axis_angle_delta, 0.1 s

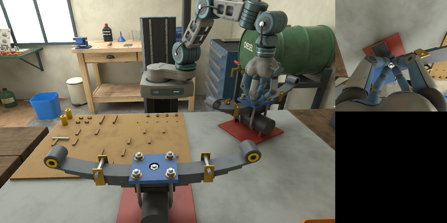R 521 371 165, 0 0 -100, -65 -76 0, 13, tips 0 -17 157, 17 0 156, 0 16 157, -15 0 157. Base. Camera 1216 36 487, -89 1 -46, 2 100 -2

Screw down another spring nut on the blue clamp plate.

position: 0.0 0.0 0.2; rotation: -0.01 0.00 1.00 1.2; gripper: 1.3; thumb: 0.0 -0.2 0.0; index: 0.1 0.0 0.0; middle: 0.0 0.1 0.0; ring: -0.1 0.0 0.1
base: 0.0 0.0 0.0
